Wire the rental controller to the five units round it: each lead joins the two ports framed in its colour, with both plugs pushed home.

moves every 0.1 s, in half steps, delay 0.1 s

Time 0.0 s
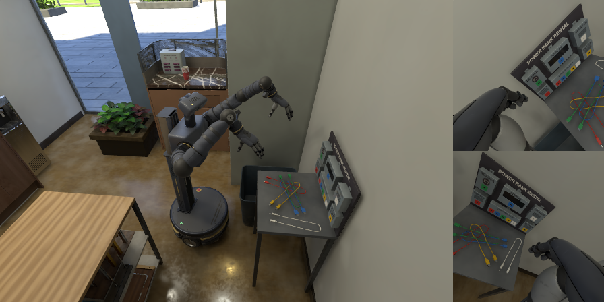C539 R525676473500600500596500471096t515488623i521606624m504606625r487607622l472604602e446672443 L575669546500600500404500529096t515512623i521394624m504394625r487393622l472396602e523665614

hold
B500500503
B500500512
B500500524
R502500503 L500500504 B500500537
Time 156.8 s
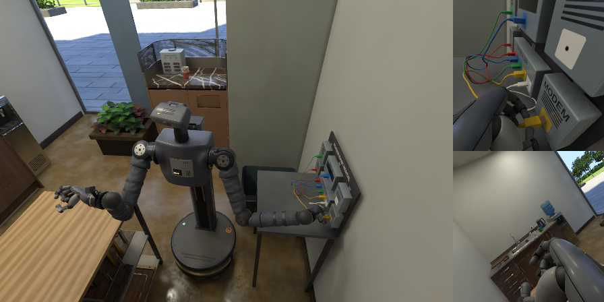C539 R328669391414516451448477583017t517524606i517569607m506543574r490541566l479539560e362737430 L627762434578562488489493401004t518467606i518441609m507455562r490458556l478458551e513757434

L499500498472492419500
L501502497477492432500
L501498497486496460500
hold
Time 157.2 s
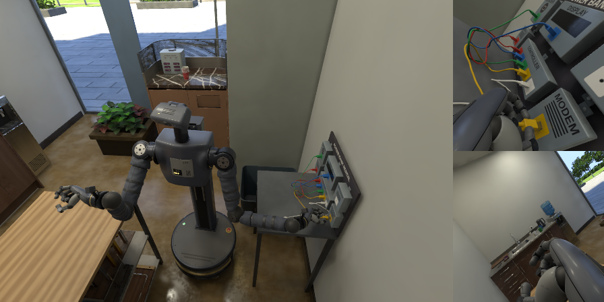C539 R328669391414516451448477583017t517524606i517569607m506543574r490541566l479539560e362737429 L627761433597518486488484402004t517467606i518441609m507455562r490458556l478458551e506763444

L502496499498500497500
hold
hold
hold
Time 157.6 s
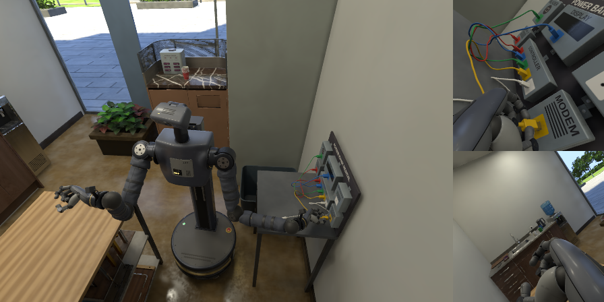C539 R328669391414516451448477583017t517524606i517569607m506543574r490541566l479539560e362737429 L627761433597517485488483402004t517467606i518441609m507455562r490458556l478458551e506764444

hold
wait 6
L510494497504496500500t502486493i504517490m500500501
L515494498509492499500t503478486i505524482r500500501
L514494496t504474483i507527479
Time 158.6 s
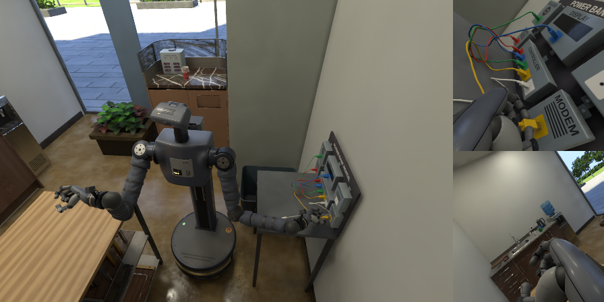C539 R327669391414516451448477583017t517524606i517569607m506543574r490541566l479539560e362737430 L628760433598517488491486401004t516467606i518441609m507455562r490458556l478458551e507763444

Lt505474482i507528478r500499500
hold
hold
L517494497509498499500
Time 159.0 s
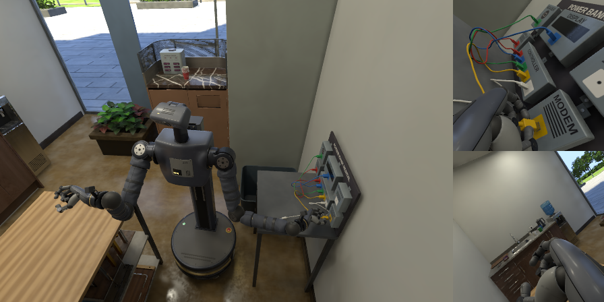C539 R327669391414516451448477583017t517524606i517569607m506543574r490541566l479539560e362737430 L628760433598517489491487401004t516466606i518440609m507455562r490457556l478458551e507763444

L519492496513496499500
L519492496509496499500
hold
hold
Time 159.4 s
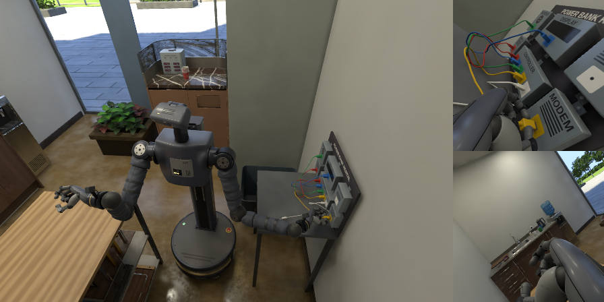C539 R328669391414516451448477583017t517524606i517569607m506543574r490541566l479539560e362737430 L629760433598517492493493400004t516466606i518440610m507454562r490457556l478458551e510762443

hold
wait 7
L512496500502500499500
L515496498502498499500
L520498498502498499500
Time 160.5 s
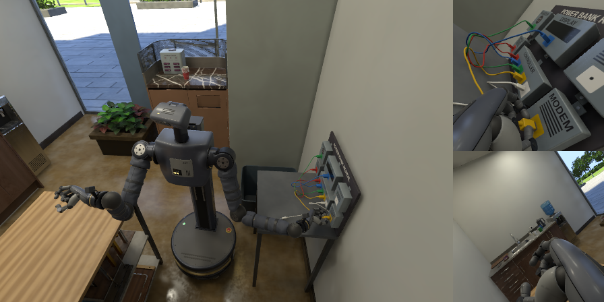C539 R327669391414516451448477583017t517524606i517569607m506543574r490541566l479539560e362737430 L630759433598517492493494400004t516466606i518440610m507454562r490457556l478458551e510762443

L527498498
L533498497
L537500497
hold
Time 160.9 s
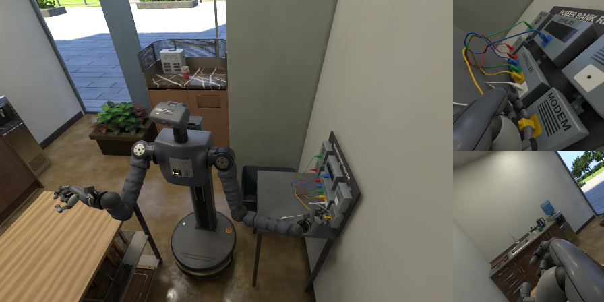C539 R327669391414517451448477583017t517524606i517569607m506543574r490541566l479539560e362737430 L631759433598517493494495400004t516466606i518440609m507454561r490457556l478458551e512762443

hold
hold
L513502499t505476484i507528479m500501501
L500504500t504480488i506525484
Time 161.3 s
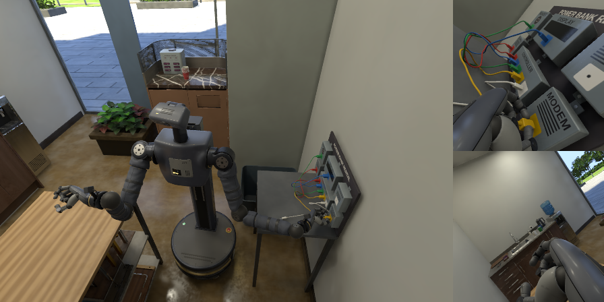C539 R326670391414517451448478583017t517524606i517569607m506543574r490541566l479539560e362737430 L631759433598517493494495400004t516466606i518440609m507454561r490457556l478458551e512762443

L497504499t503484491i504521487
L498504501t503486492i504519489
L498504501t502487493i503517490
Lt502488494i503516491
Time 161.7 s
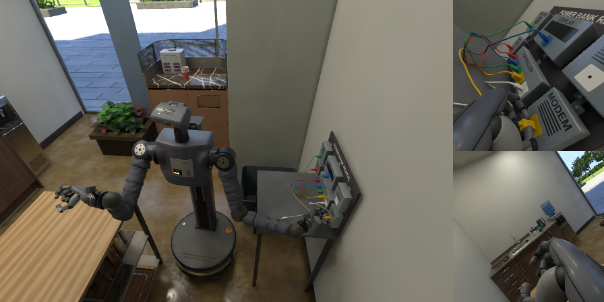C539 R328669391414516451448477583017t517524606i517569607m506543574r490541566l479539560e362737429 L631760433598517493494495400004t517467607i518441610m507455562r490457556l478458551e511762444

L499504498t502489494i503515491
Li503514492
L500504500t502490495i503513492
Lt501495497i500508494m500501503r500501502l500501501
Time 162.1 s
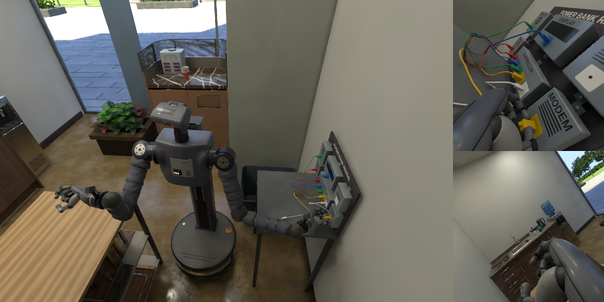C539 R328669391414516451448477583017t517524606i517569607m506543574r490541566l479539560e362737430 L630760433598517493494495400004t517467607i523442610m507455562r490457556l478458551e511762443

Lt500503500i494497497m500501506r500501504l501502503
Lt500509499i497489497m500502509r500503507l501502507
Lt500510500i498488498m499500508r500502508l500501504
L503502501i498489499m499500509r500501507
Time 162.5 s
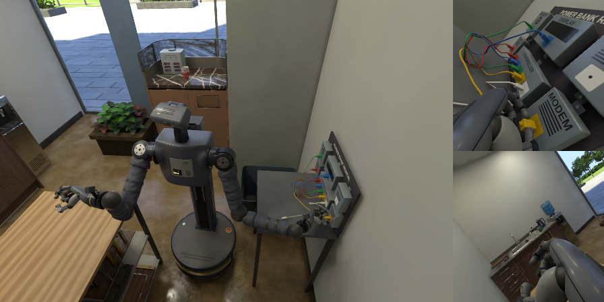C539 R327669391414516451448477583017t517524606i517569607m506543574r490541566l479539560e362737430 L630760432598517493494495400012t517473606i518435607m507457567r490460561l479460556e511762443

Li499496500m499499510l500500502
L506504503m500498510r500500504
R504498500 L503500505i500501501m500497509
L487484510501502502500l500500501
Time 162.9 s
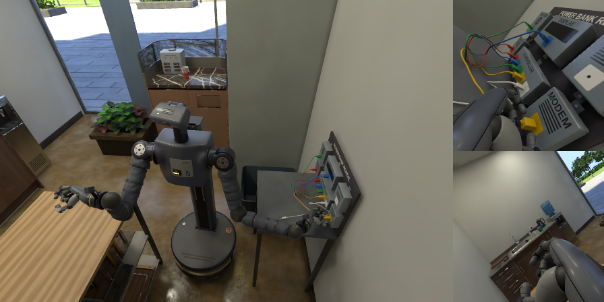C539 R327669391414517451448477583017t517524606i517569607m506543574r490541566l479539560e362737430 L629759432598517493494495400019t517477607i517428607m506458573r490460568l478460558e510762443

L469470514499506503500m499497507
L464466514501522506500r499500499
R498500504 L465470511503540512500m500499498r500500498
L467474515506554515500e458526571
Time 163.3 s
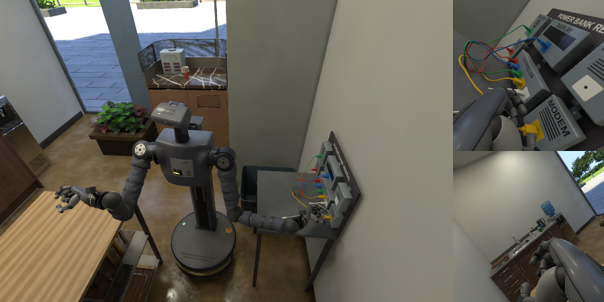C539 R328669391414516451448477583017t517524606i517569607m506543574r490541566l479539560e362737429 L623754434596521482483495402021t516478607i517428608m506455580r490460568l478461559e500765447

L468474516506560515500m500500497r500500498e478528605
L469474518509564516500m500501498e504524639
L468476516511566515500m500501498e527510662
L464480514515568514500e542490684
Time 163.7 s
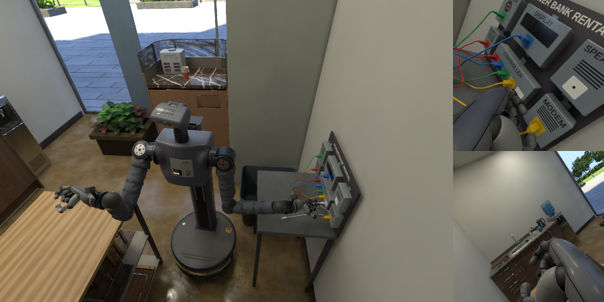C539 R328669391414516451448477583017t517524606i517569607m506543574r490541566l479539560e362737429 L616749436577533445443496418021t516478607i517429608m506455576r490460566l478461559e500770474

L462484515517570513500m500501498e552462694
L462490515519572512500m500501499
L463496517519572512500
L464502518519572510500
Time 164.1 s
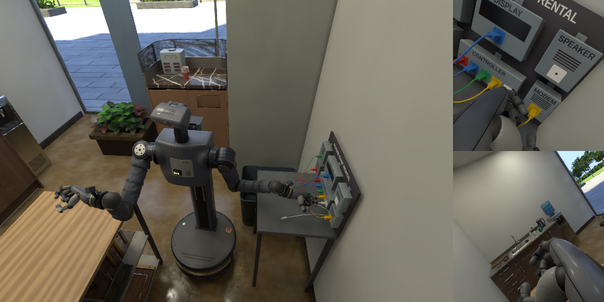C539 R328669391414516451448477583017t517524606i517569607m506543574r490541566l479539560e362737429 L606747437538547421410498456020t516478607i517429608m506456574r490460566l478461559e510758514

L467508519521570504500
L468516521522570501500e550368610
L472520519522570501500e542408561
L476524518520568498500e531464514
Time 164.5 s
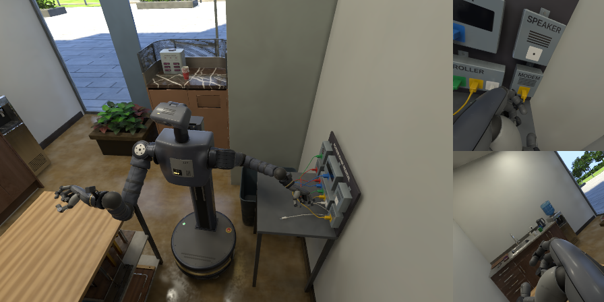C539 R328669391414516451448477583017t517524606i517569607m506543574r490541566l479539560e362737429 L596749441494561421400498506020t516478607i517429608m506457574r490460566l478461559e519733537

L477528513519570493500e527510480
L475530512517570490500e529534458
L475530510516572488500e536532454
L478534510515572487500e543524454
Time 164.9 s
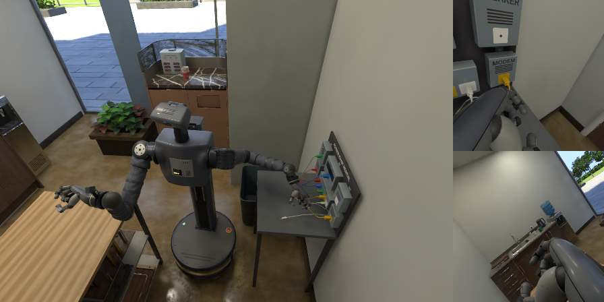C539 R328669391414516451448477583017t517524606i517569607m506543574r490541566l479539560e362737430 L590755445462572442415498553020t516478607i517429608m506457574r490460566l478461559e525737531

L480538509514570485500e547504466
L481540507512568481500
L484538505510566481500
L488534503507556484500
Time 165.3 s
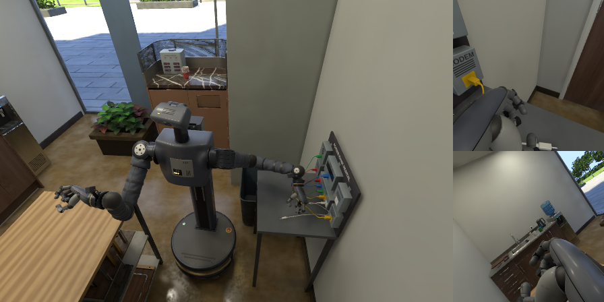C539 R328669391414516451448477583017t517524606i517569607m506543574r490541566l479539560e362737430 L585764448449582473452500588020t516478607i517429608m506457574r490460566l478461559e536737525

L494528501505544488500
L497518499502528492500
L500508500
hold
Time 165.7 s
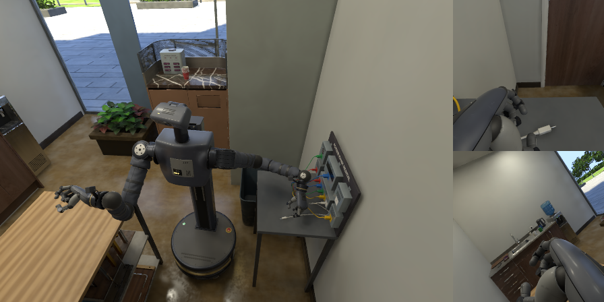C539 R328669391414516451448477583017t517524606i517569607m506543574r490541566l479539560e362737430 L584769448450586489478500598020t516478607i517429608m506457574r490460566l478461559e540735522

hold
L486526496t500498500i500502500
L474552494499500503500t501495500i501505500
L471558494i501505500
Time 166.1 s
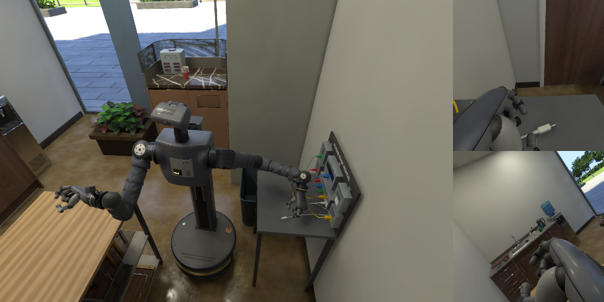C539 R328669391414516451448477583017t517524606i517569607m506543574r490541566l479539560e362737430 L582773448450586489478500598019t517477607i517430608m506457574r490460566l478461559e538738521

L479548496i501505500
L487532498t500498500i500505500
L496518500i500505500
L500508500t500498500i500505500
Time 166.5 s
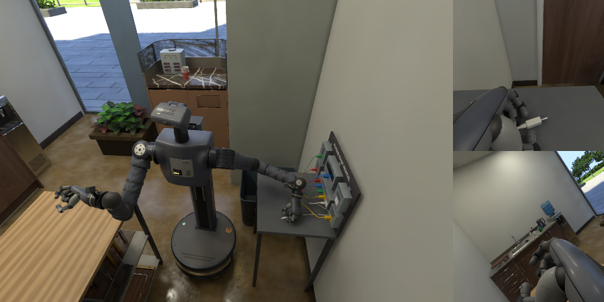C539 R328669391414516451448477583017t517524606i517569607m506543574r490541566l479539560e362737430 L578782447449585489479500598011t517472607i518436608m506457574r490460566l478461559e535741521

Lt500497500i501506500
Lt500496500i501505500
L500502500t500496500i501506500
Lt500496500i501506500
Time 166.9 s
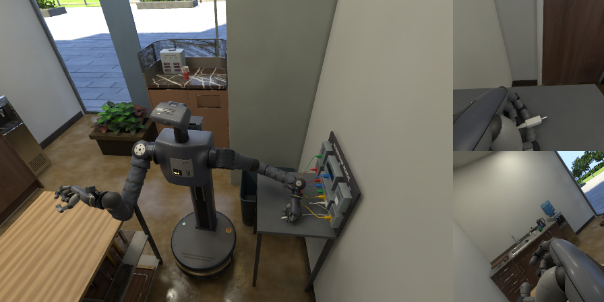C539 R328669391414516451448477583017t517524606i517569607m506543574r490541566l479539560e362737430 L578782447449585489478500598004t518469607i519442608m506457574r490460566l478461559e535741521

Lt500496500i501506500
Lt500499499i500502498
Lt501494496i501506495m500500497r500499498l501500498
L500500500t501490494i502510492r500500497
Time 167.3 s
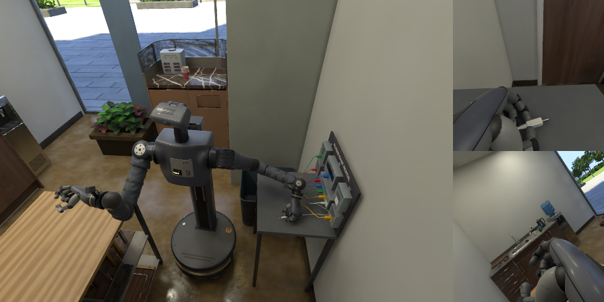C539 R328669391414516451448477583017t517524606i517569607m506543574r490541566l479539560e362737430 L578782447449585489478500598002t518468607i519445609m506457574r490460566l478461559e535741521

L507484500500492500500t500493496i501507495m500500497r500500497l501499497
L513468499500482500500t500497498i501505497m500500497r500500497
L516460500500468500500m500500497r500500497l500500498
L519462501500454500500m500500497r500500497l500500498
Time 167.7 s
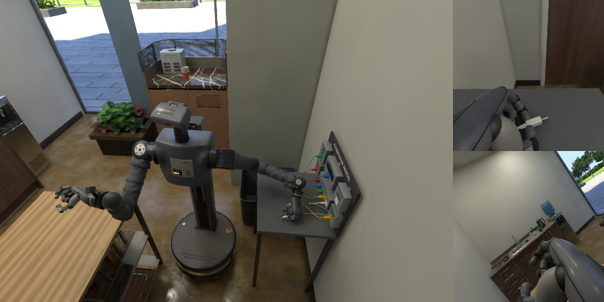C539 R328669391414516451448477583017t517524606i517569607m506543574r490541566l479539560e362737430 L580778447450585484470500595001t518466606i519444608m506456570r490460562l479460556e533740523

L520462498500448500500m500500497r500500497l500500498
L520464498500446500500
L521466497498446501500t499497498m500500497r500499497l500499498
L523466496498446501500
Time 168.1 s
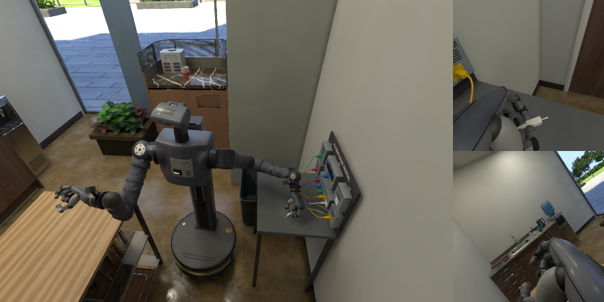C539 R328669391414516451448477583017t517524606i517569607m506543574r490541566l479539560e362737430 L585770446460585467436500577001t518466606i519444608m506456566r490460559l478460553e525741527

L525466495500446500500m500499497l500499498
L524468493500446500500i501506496r500499499
L524470493500444500500i501506497
L525470490500444500500i501506496m500499499r500499499
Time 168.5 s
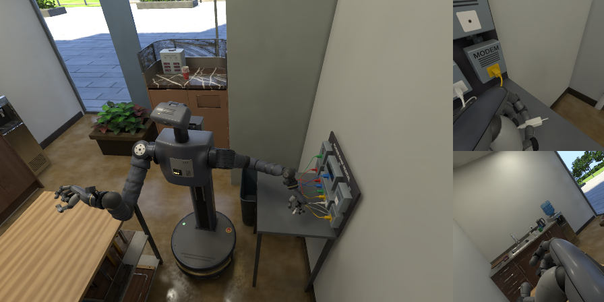C539 R328669391414516451448477583017t517524606i517569607m506543574r490541566l479539560e362737430 L591763444476585454411500546001t518466606i519444608m506456563r490459557l478458551e521743528

L525470490500446500500r500499499
L527470491500446500500t500496497i501507495
L527470491500444500500t500495497i502508495r499499499
L526470489500444500500t500493496i502510494
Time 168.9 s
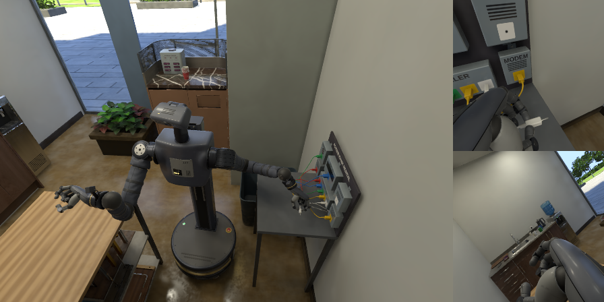C539 R328669391414516451448477583017t517524606i517569607m506543574r490541566l479539560e362737430 L597757443496585448400500507002t518466606i519444608m506455562r490458556l478458551e522748521

L526470489500446500500t500492496
L526470489502446499500t501491495i503512493
L525470490502446499500t501493496i502510494
L525470490500446500500t501492495i503511493
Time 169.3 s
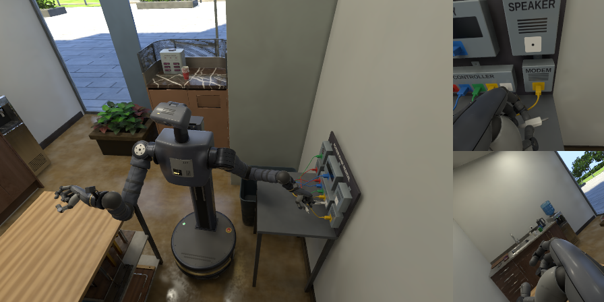C539 R328669391414516451448477583017t517524606i517569607m506543574r490541566l479539560e362737430 L603750440517585451406500467001t518466606i518444608m506455562r489457556l478458551e529753508

L525468490500444500500t501491495
L526468489501444502500
L524466489501446502500i503512492e563482429
L524466489502448499500t500493496i502510494e554482425
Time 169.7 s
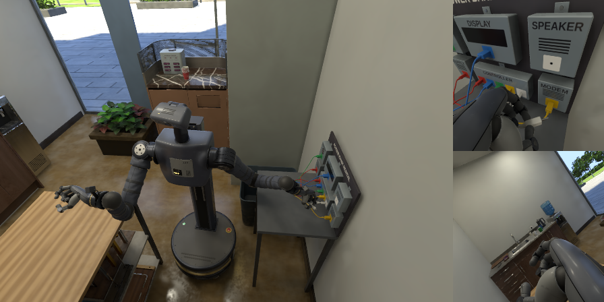C539 R328669391414516451448477583017t517524606i517569607m506543574r490541566l479539560e362737430 L609744439535585461427499432001t518466606i519444608m506455562r489457556l478458551e541752492

L519470493502456499500t500492495i502511493e512510389
L513478495500466500500t500493496i502510494e481526370
L510484494501472502500t500494497i500509494e476518382
L510482494502470499500t501493496i499510493e482502393
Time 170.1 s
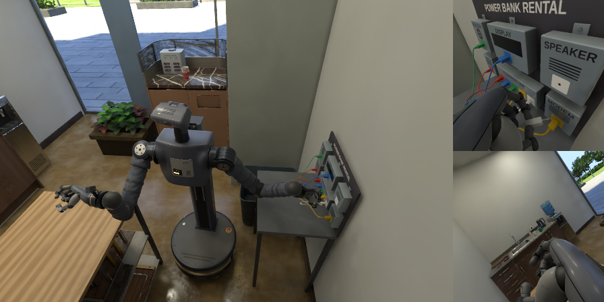C539 R328669391414516451448477583017t517524606i517569607m506543574r490541566l479539560e362737430 L614738438545585473450499413001t517466606i520444608m506455562r489457556l478458551e541755468

L515474494502462499500t501494496i502509494e488486382
L519468493500454500500t501495497i502508495e494470378
L517468493500454500500t500497498i501507496e501460398
L511474496502464499500t500498498i501506496e505462428
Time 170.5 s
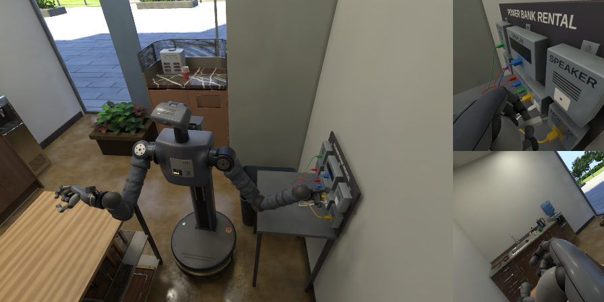C539 R328669391414516451448477583017t517524606i517569607m506543574r490541566l479539560e362737429 L617732437551585488477499403001t518466606i519444608m506455562r489457556l478458551e540749445

L506486499502480499500e501480462
hold
hold
hold
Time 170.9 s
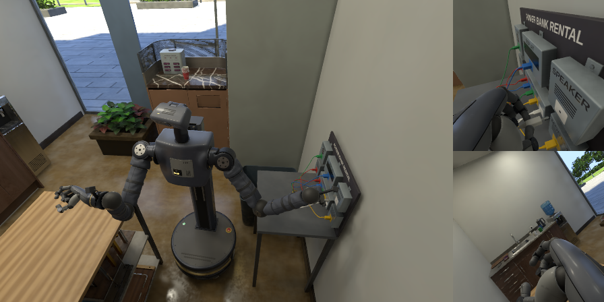C539 R328669391414516451448477583017t517524606i517569607m506543574r490541566l479539560e362737429 L618730437552585495490500401002t518466606i519444608m506455562r489457556l478458551e541746440

hold
L510500501499498503500
L522502501500496504500e508482482
L526502501501494506500e507478475
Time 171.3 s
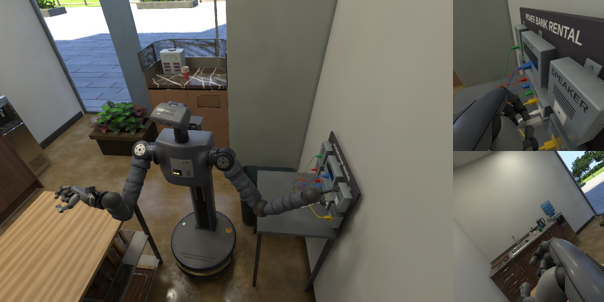C539 R328669391414516451448477583017t517524606i517569607m506543574r490541566l479539560e362737429 L621730437551586496491500400002t518466606i519444608m506455562r489457556l478458551e541745438

L523502500501494506500e508478477
L518500499e503484482
L511500498e497490483
L509500499e495492484
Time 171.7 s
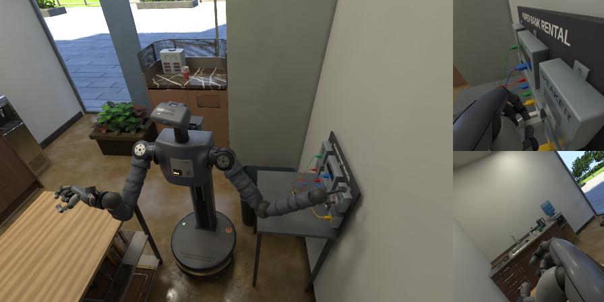C539 R328669391414516451448477583017t517524606i517569607m506543574r490541566l479539560e362737430 L625730437548587497494500400002t518466606i519444608m506455562r489457556l478458551e542741434

L509500499e496492486
L506500499
hold
L503500501t500497498i501507496
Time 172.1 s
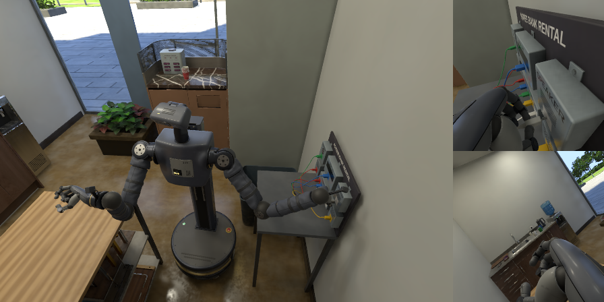C539 R328669391414516451448477583017t517524606i517569607m506543574r490541566l479539560e362737430 L626730437549587497494500400002t518466606i519444608m506455562r489457556l478458551e542740432

Lt501496498i502508495
Lt501494497i502510494
Lt501493496
Lt501492496i502511493
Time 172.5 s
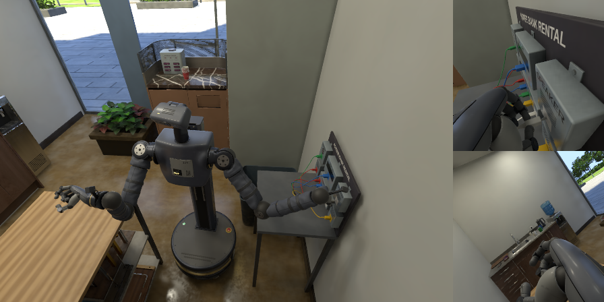C539 R328669391414516451448477583017t517524606i517569607m506543574r490541566l479539560e362737430 L626730437549587497494500400001t517466606i519444608m506455562r489457556l478458551e542740432

Lt501491495i503512492
L500500500499500494500
L500500500497500467500e457528490
L500498500495498440500t501493496i502511493
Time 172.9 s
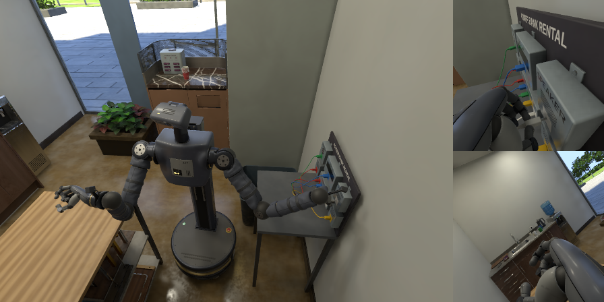C539 R328669391414516451448477583017t517524606i517569607m506543574r490541566l479539560e362737430 L626730437557582497494500400001t517466606i518444608m506455562r489457556l478458551e538743431

L497496499495498420500t501494496i502510494
L500498500496498410500t501495497i500509494
L499502498496500412500t501491496i498511495
L500502500496502429500t501493497i502510495e465548580
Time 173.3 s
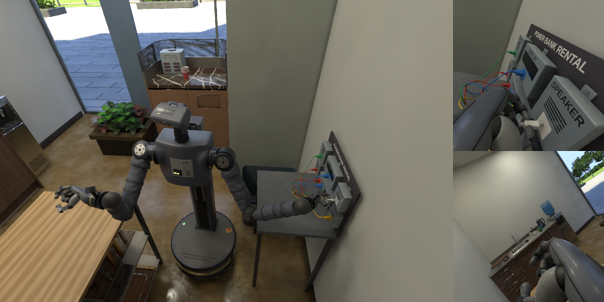C539 R328669391414516451448477583017t517524606i517569607m506543574r490541566l479539560e362737429 L627728437594535496495501400001t517466606i518444609m506455562r489457556l478458551e523758444

L500500500497502458500t501495498i501508496
Lt502494497i502509495
Lt502493496i502510494
Lt502492496i502511494
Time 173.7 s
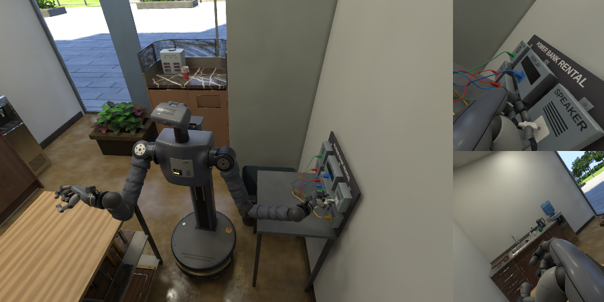C539 R328669391414516451448477583017t517524606i517569607m506543574r490541566l479539560e362737429 L628728437598517495495501400001t516466606i519444609m506455562r489457555l478458551e521762450

L502496499t503487493i503515491m500500501r500500501
L505496497500494500500t504480487i505522484m500501502l501500501
L509496495500492500500t506473481i507527477
L513496495499494498500t506473481m500500501
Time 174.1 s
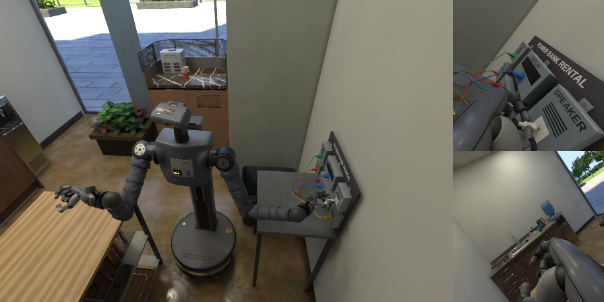C539 R328669391414516451448477583017t517524606i517569607m506543574r490541566l479539560e362737430 L628727437598517498498501400000t515465606i519444610m506455563r490457556l478458552e522761448

L519500496i507527476
L521502497r500499499l500500499
L521502497i507528476
L528504496
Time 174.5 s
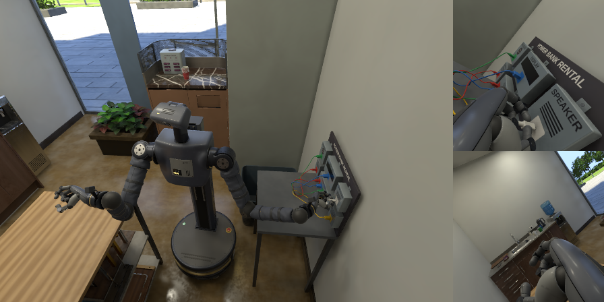C539 R327669391414517451448477583017t517524606i517569607m506543574r490541566l479539560e362737430 L630727436599516499499500400000t514465606i518444610m506455562r490457556l478458551e524760447

L532506495
L528506496501500502500
hold
hold
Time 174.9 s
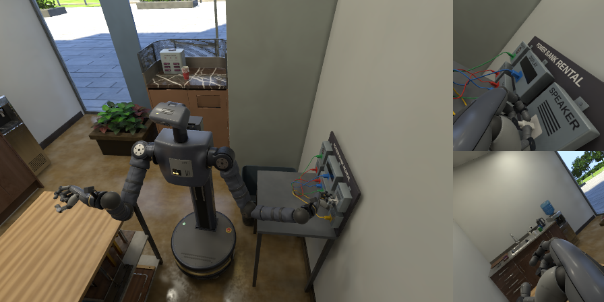C539 R326670391414517451448478583017t517524606i517569607m506543574r490541566l479539560e362737430 L631727436599517499499500400000t514464605i518443610m506455562r490457556l478458551e525759447

L521504497
L511504498t506477486i506526480m501500500
L500504500t506481489i505523484
L498504501t505485492i504520487
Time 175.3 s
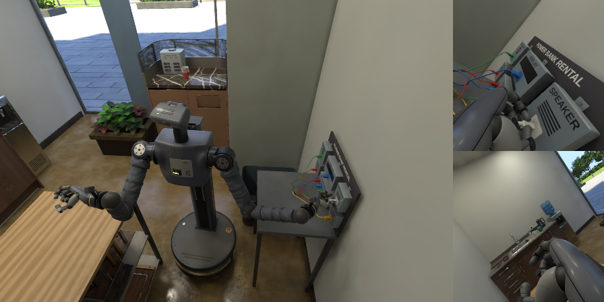C539 R328669391414516451448477583017t517524606i517569607m506543574r490541566l479539560e362737429 L631727436599516499499500400000t515465606i519444610m507454562r490457556l478458551e524759447

L498504501t505486492i504518488m499500500
Lt504487493i503516489
Lt503491495i502512492
Lt503494497i502509494
